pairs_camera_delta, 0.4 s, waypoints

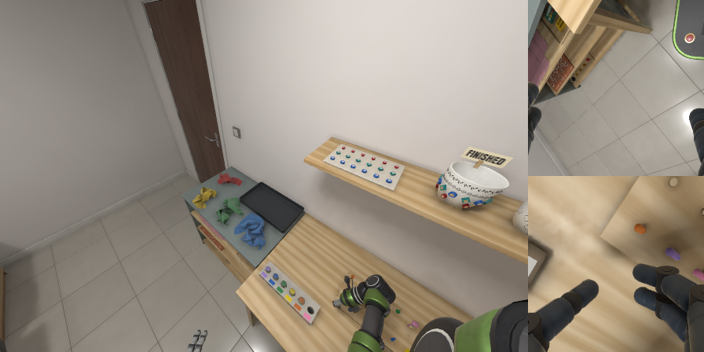R 366 593 801, 3 76 65, 100 -2 -2, 30, tips 0 -24 145, 12 23 147, -12 23 147. L -217 608 571, 3 36 93, -4 93 -36, 126, tips 0 75 145, 12 -74 147, -12 -74 147. Base. Camera 1845, 0 -76 -65

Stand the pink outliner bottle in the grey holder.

R: position x=+157 y=+15 z=-24 rotation rx=-0.7 ry=+38.4 rz=+31.7 grip=-1 thumb thumb_x=+0 thumb_y=+0 thumb_z=+0 index index_x=+0 index_y=+0 index_z=+0 middle middle_x=+0 middle_y=+0 middle_z=+0 | L: rotation rx=-0.1 ry=+0.0 rz=+0.0 | base forward=+0 left=+0 turn_left=+0.0
